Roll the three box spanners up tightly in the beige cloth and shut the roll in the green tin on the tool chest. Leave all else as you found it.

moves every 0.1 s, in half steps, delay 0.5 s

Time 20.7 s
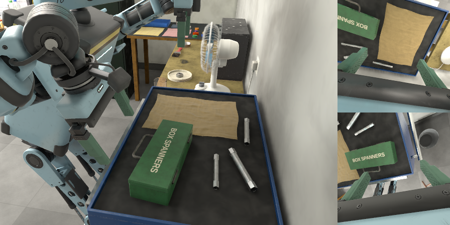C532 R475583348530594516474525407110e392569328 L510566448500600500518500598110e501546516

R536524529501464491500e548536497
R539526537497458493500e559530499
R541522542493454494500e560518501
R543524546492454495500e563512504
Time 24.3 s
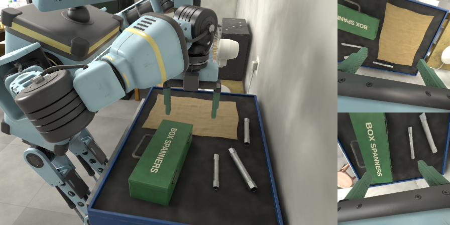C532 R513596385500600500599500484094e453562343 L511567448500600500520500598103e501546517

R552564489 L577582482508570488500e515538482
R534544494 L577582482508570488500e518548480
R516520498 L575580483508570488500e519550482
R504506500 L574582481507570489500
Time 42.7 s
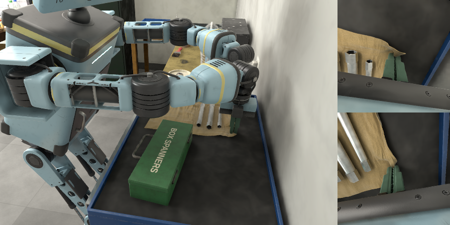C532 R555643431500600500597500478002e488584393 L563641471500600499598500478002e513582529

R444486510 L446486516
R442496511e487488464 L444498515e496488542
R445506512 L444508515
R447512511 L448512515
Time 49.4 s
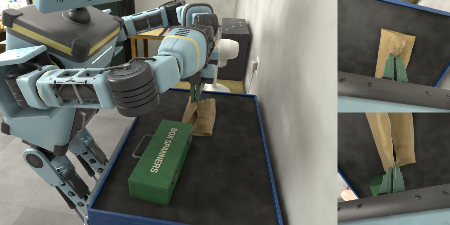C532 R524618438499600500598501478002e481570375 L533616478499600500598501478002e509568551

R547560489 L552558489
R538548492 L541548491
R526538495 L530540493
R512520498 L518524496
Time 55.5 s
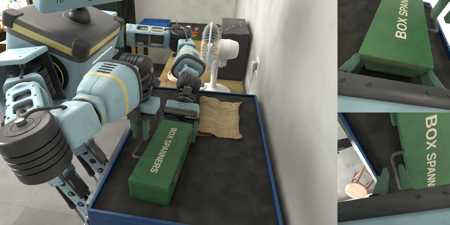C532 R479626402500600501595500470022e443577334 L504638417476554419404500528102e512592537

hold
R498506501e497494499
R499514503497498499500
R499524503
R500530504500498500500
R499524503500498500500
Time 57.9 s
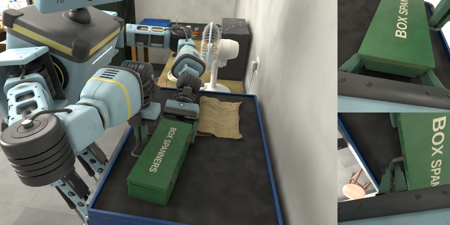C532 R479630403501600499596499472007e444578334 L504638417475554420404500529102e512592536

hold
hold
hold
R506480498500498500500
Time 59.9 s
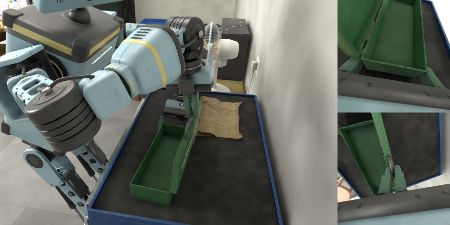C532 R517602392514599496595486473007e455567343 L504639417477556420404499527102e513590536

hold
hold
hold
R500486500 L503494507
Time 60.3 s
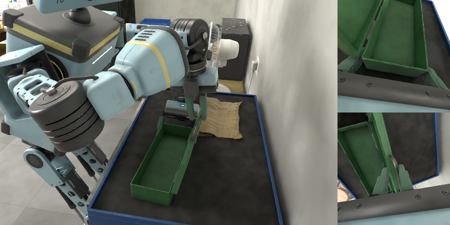C532 R519602392515599496595484473026e456568344 L505639417477555420404500527110e513590536

R501470502500500500540e500478506 L507486519
R503460514500500500540 L511474536
R507464531501498502540 L515466552
R514482561500498506540 L521464563502500499500e493478560
R521498584501498508500 L528464569504500499500
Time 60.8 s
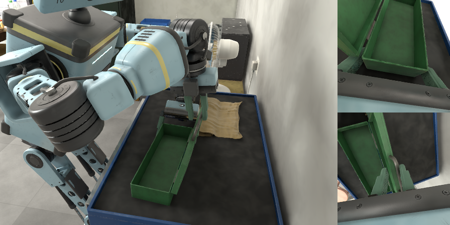C532 R519602392515599496595484473026e456568343 L505639418477555420404500527110e513591536

R526506597501498508500 L533472577510500498500
R528508603503496507500 L540480585518498496500
R526508604503496507500e555490580 L547488591521498494500
R526508604503498507500e548488582 L551490596524498495500
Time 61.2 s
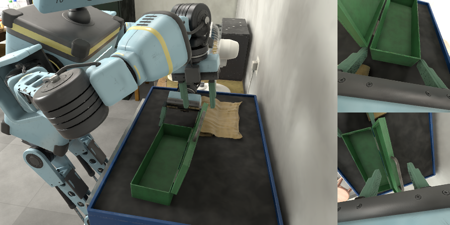C532 R520595396514599496595485473066e458563347 L507633426477555420404500527110e512589544

R526506604502498506500 L552490598524498495500
R525510602503496507500 L552490598523498493500e477466543
R522522594503498507500 L552492598525498493500
R520532582501498504500 L551490596525496493500
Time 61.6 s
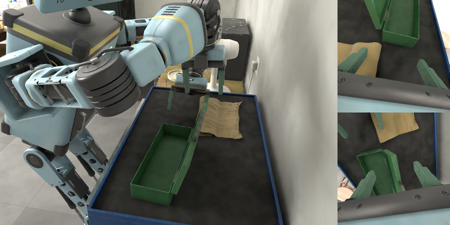C532 R526596418508600498597492475084e471561361 L515627444480563425404501526110e509583558

R517558562501498502500 L546492589523496493500
R512580543e518536530 L539492577519498495500
R509590531e513540517 L528496552514500497500
R507582523e511540513 L514498527508498499500
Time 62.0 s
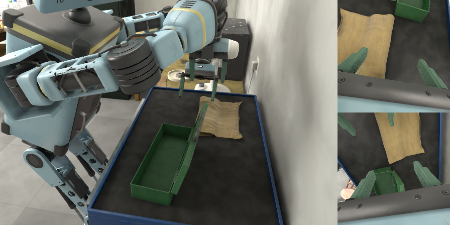C532 R531598440502600499597498477084e481560381 L526625466484576437403500525110e504577569

R504560516e508530510 L505498509
R501536508
R501512504
R501504502 L500500500
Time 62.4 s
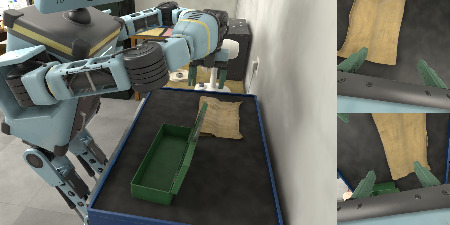C532 R534612453500600499598500478084e486566393 L536623484489586449403501523110e500572576

hold
hold
R502514499
R502532499501502502500
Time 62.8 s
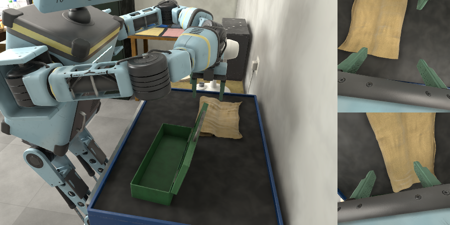C532 R535623456500600500598500478084e488572395 L537623486489587451403500522110e499571576

R502552499
R504564499
R502562499
R502550499
R500536500e502512499
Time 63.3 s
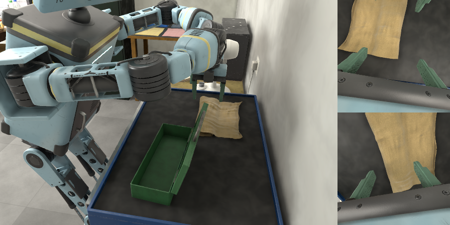C532 R535626456500600500598500478084e488573395 L537623487489587451403500522110e499571576

R500526500
hold
R500502500
R500500500500500500460
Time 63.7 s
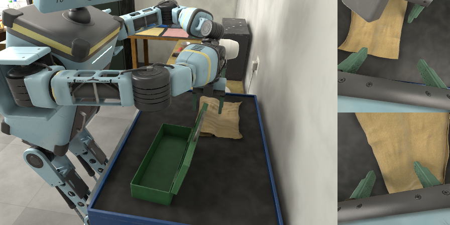C532 R535638456499600500597501477084e489580395 L537623486489587451403500522110e499571576

R500502500500500500460
R502500499500500500460
R500500500500500500467
hold
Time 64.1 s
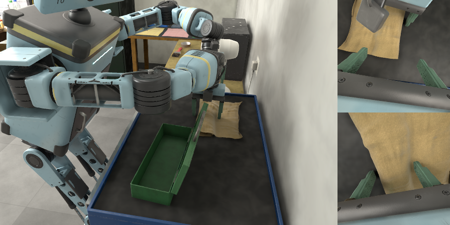C532 R535643456500600500597500477084e489583395 L537623486489587451403500522110e499572577

hold
hold
R500490500
R500480500
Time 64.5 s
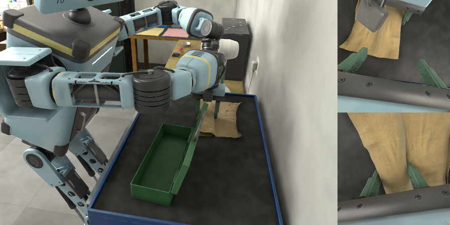C532 R535643456500600500597500477049e489583395 L537623486489587451403500522110e499572576

R500482500
R500492500
hold
R500498500500500500490
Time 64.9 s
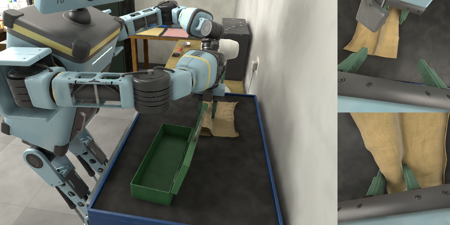C532 R535643456500600500597500477038e489583395 L537623486489587451403500522110e499572576

R500498500500500500490
R500500500500500500490
R500504500500500500490
R501504497500500500490
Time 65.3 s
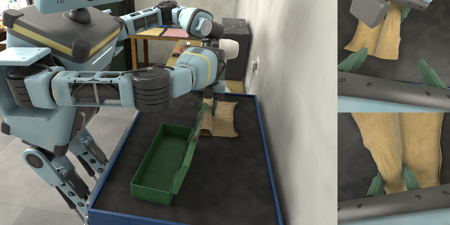C532 R535640456500600500597500477037e489581395 L537623486489587451403500522110e499572576

R501508497500500500490
R502508499500500500490
R501508497500500500490
hold
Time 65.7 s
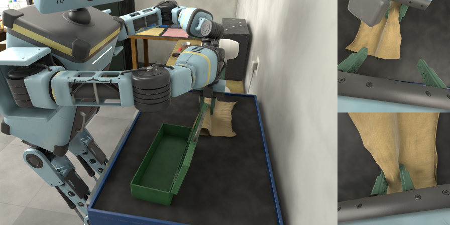C532 R535639456500600500597500477023e489581395 L537623486489587451403500522110e499572576

hold
R499492498
R496474500498502501500
R488452502
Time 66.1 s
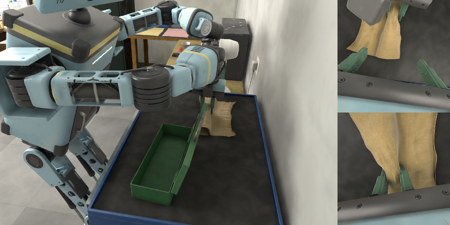C532 R535639456500600500597500477023e489581395 L537623486489587451403500522110e499572576

R476440505
R454448509499500498500e492464484
R433466510499502498500e491472476
R414476515500504500500e492482473
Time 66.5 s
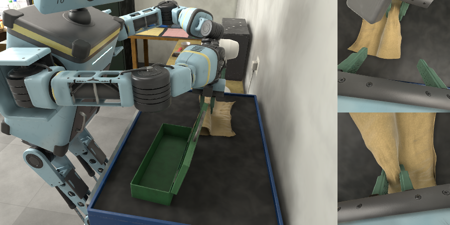C532 R535637456499600500597501477023e489581395 L537623486489587451403500522110e499572576

R401482516e493486475
R397478517500502500500e492478484
R399478514500504500500e491476488
R408482498 L497502499
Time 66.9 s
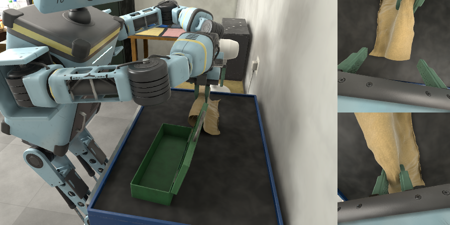C532 R527627458500600499597499476023e488575393 L537623486489587451403500522110e499572576

R422486474499502503500 L496502495500500500460
R442490443 L487496477500502500460
R458494415 L474492459500502500460
R467496401 L459488436500502500460e513476467
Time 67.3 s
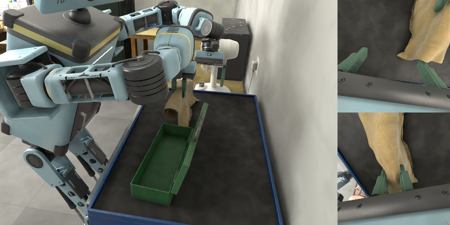C532 R506622461501600500597499474023e486570387 L537623486489587451403500522110e499572577

R470496398 L448484419500502500460
R470496396e434502403 L442482413500502500460
R470496396 L440484414500502500460
R470494398 L442482413498502501465
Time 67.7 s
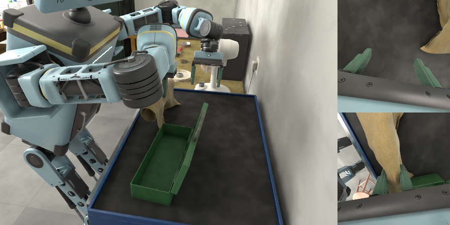C532 R491620453500600499596500473023e483568379 L535623483489587451403500523086e499571576

R470496398 L441482411498504501500
R471496400 L442484413e513470425
R473496404e401512435 L445484416500502500500
R478496423 L457486435500502500500
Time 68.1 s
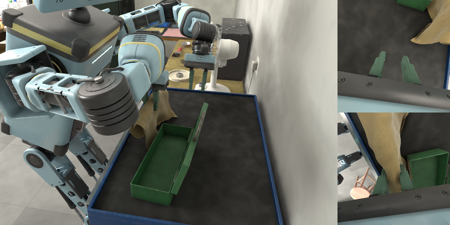C532 R484620430500600500596500473023e471569358 L524619466488587452403500524028e503566566

R484494446 L468488454
R493498475 L483498478
R500498494
R500498500
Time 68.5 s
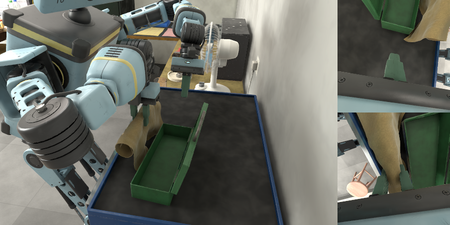C532 R478619408499600500596501473023e451573339 L511616446487587452404500526000e507561551

hold
hold
hold
L500500500
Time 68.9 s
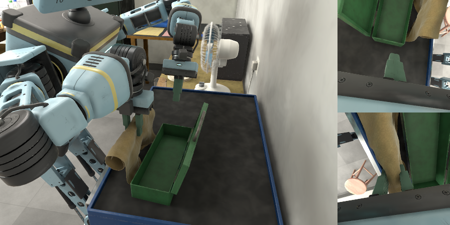C532 R475619398499600500596501473023e438575332 L505614438487587452404500527000e507557541

R504498500
R518498496499502498500
R534498489
R552496485502500499500
R559500482
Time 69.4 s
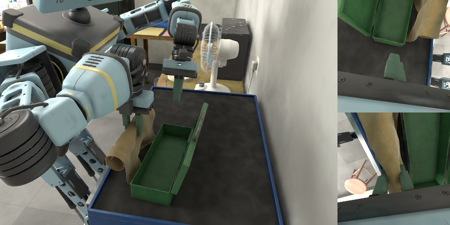C532 R475619398499600499596501473023e438575332 L505614438487587452404500527000e507557541

R552514485
R539532490499500498500
R527544492e504516499
R519552495e501518497
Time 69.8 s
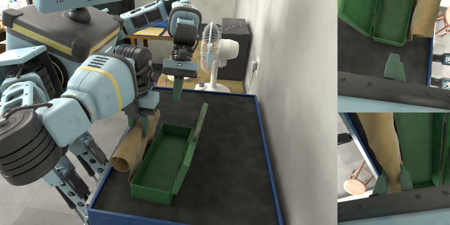C532 R480619396500600499596500472023e439575332 L505614438487587452404500527000e507557541

R514550497e502518499
R510542498e502514499
R508534499
R506526498
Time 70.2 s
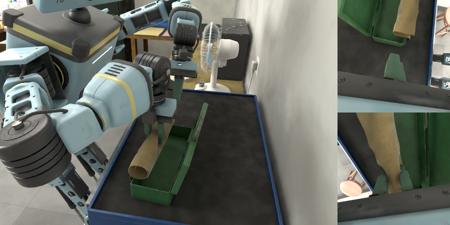C532 R490624393500600500596500473023e442578333 L505614438487587452404500527000e508557541

R506512498
R504508499500500500510 L500500500
R504504499500500500509
hold
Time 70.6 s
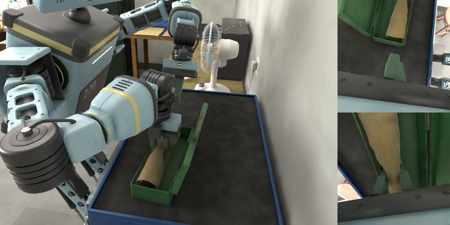C532 R493635392500600500596500473023e443582334 L505614438486587452404500527000e507557541

hold
hold
hold
hold
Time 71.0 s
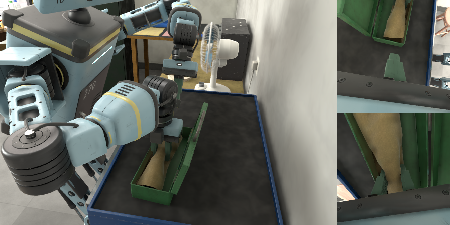C532 R494637392500600500596500473032e444583334 L505614438487587452404500527000e508557541

hold
hold
hold
hold
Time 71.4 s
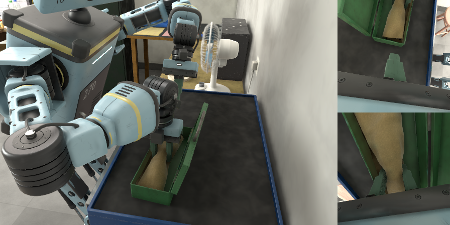C532 R494638392500600500596500473032e444583334 L505614438487587452404500527000e508557541

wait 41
R500488500
R500472500
R500446500
R502426499499500498496
R508414493499500496500
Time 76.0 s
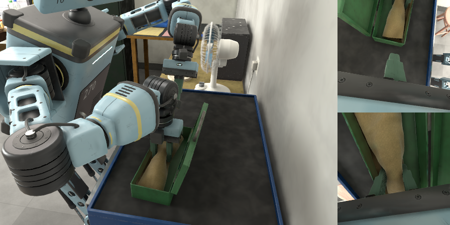C532 R494638392500600500596500473032e444583334 L505614438487587452404500527000e508557541

R515410484498500494500e496462501
R526408473498500488500e495460504
R534406466496500484500e495464504
R538416464495500487500e500470504
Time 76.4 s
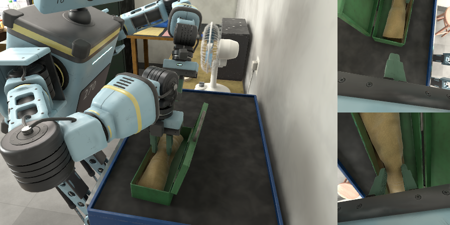C532 R494629392501600500596499472031e444581334 L505614438486587452404500527000e508557541

R543428467495500487500
R557452470497500491500
R569474472
R561492479
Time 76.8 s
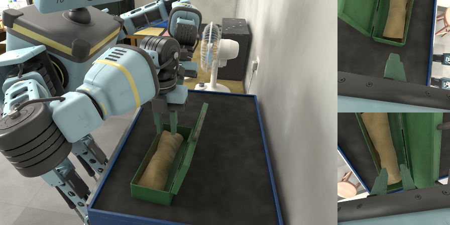C532 R499609387508600498596492473028e443573334 L505614438487587452404500527000e508557541

R541500489
R519500495
R506500498
hold
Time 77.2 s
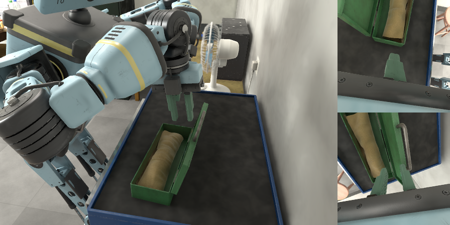C532 R510595380515599496595484473028e445568336 L505614438487587452404500527000e508557541

hold
hold
R500512500
R500524500
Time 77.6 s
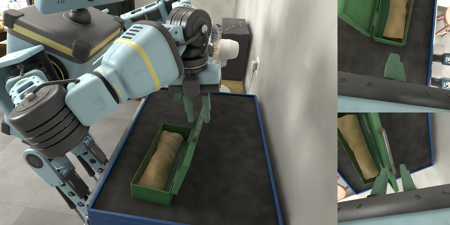C532 R518595378515599496595484473028e450567339 L505614438487587452404500527000e508557541

R500534500
R500536500499502498500e491508493
R500526500
R500510500
hold
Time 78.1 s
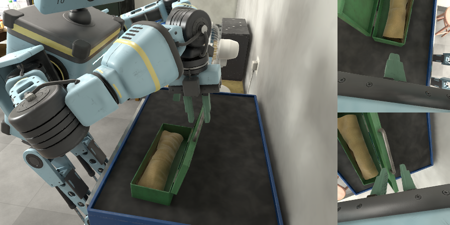C532 R518596378516599496595484473028e450568339 L505614438487587452404500527000e508557541

hold
R500500500500500500485
hold
hold
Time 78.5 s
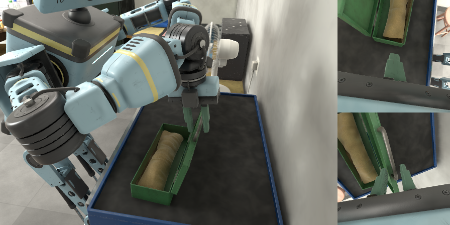C532 R518602378517598495594483472028e449570338 L505614438487587452404500527000e507557541

hold
R492498501501500502500
R477496507
R456494512501500504500
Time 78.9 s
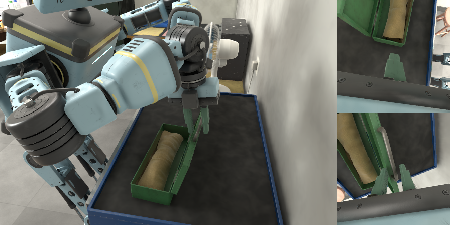C532 R518603378516599495595483472019e449570338 L505614438486587452404500527000e508557541

R439496519502500506500
R429502522502500506500
R425510522502500506500
R425520522502500506500
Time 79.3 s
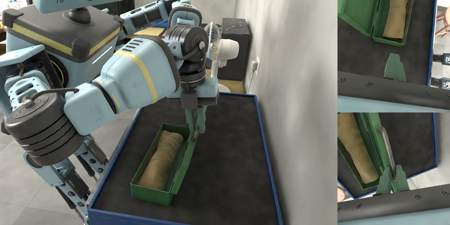C532 R517603378516599495595484472013e448570338 L505614438486587452404500527000e508557541

R427532521501500508500e466508483
R431544521501500508487e469510486
R439552519503500507500e472518487
R446560516503500507500e474522488 L499502492
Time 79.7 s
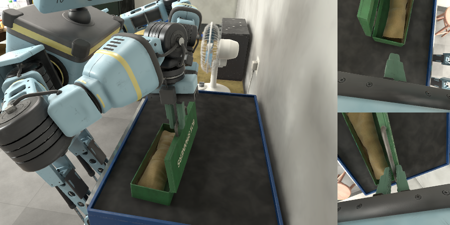C532 R503602382513599497595487472013e443571335 L505614438486587452404500527000e508557541

R456568512503500507500 L494508479
R467562510503500507500 L488512456
R479548506502502506500 L482522434500502500500
R486536503 L482522428
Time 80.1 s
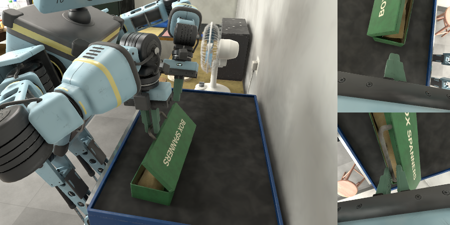C532 R487610387508600497596492472007e436573331 L505614438487587452404500527000e508557541

R490532502501502504500 L483522442
R494528502 L489520464500500500500
R496526501 L496522484
R498522501501502502500 L499524496
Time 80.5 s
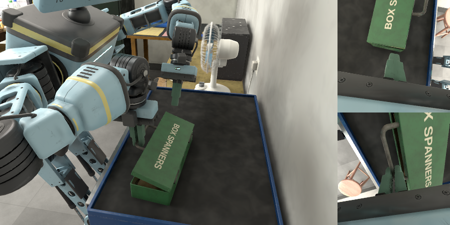C532 R478624390503600499596497473007e431578329 L503616431486587452404500527000e508557536

R498520501 L500526500e500502496
R498520501 L500522500e500502496
Re500500500 L500512500
R498516501
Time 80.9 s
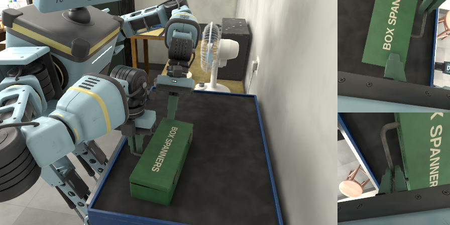C532 R476630390501600500596499473007e431581329 L500621420486587452404500528000e508560523

L500514500
R497514499
hold
hold
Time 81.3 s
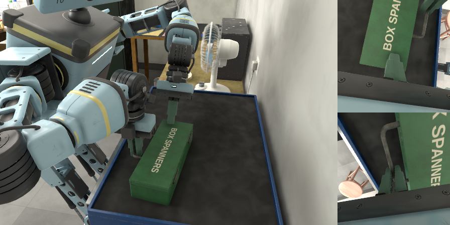C532 R476633390501600500596499472007e430583328 L500624420486586451404500528000e509561522

R499510498 L501510502
R499506498 L501506502504500500500
R499502498 L500502504
R499500498501502502516 L500498504
L501498502502500499500
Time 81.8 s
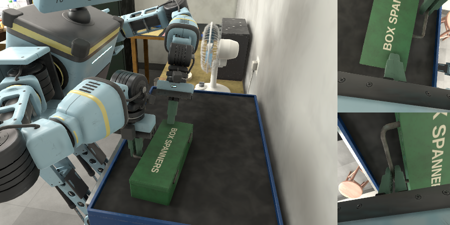C532 R476633391502600500596498472007e430582328 L500624420486586451404500528000e509561522

hold
R500498500
R500496500 L501498502
R500484500 L502486506
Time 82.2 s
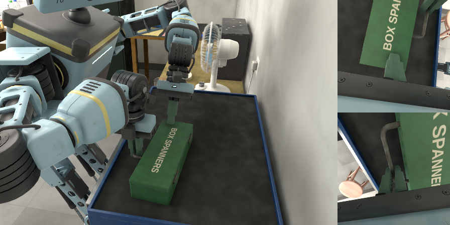C532 R476633391501600500596499473007e430582329 L500624420486587452404500528000e509561522

R498468501 L502468512500500500540
R497438503 L506442521500500500540
R494414502500500500540 L509420531500500500540
R494406502500500500540 L511414534500500500540
